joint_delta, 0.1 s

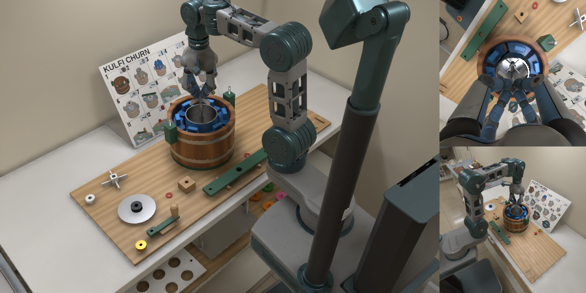R joints 0 -11 2 96 1 82 5, 553 65 250, 0 0 -100, 100 10 0, 13, tips 0 -15 156, 15 0 157, 0 16 157, -17 0 157. Torso joints 583. Base. Camera -372 686 1039, 59 -44 -68, -60 -80 0

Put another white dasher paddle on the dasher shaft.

R502498503544497453503487t499528481i459499466m498458465r543499465 B500500500
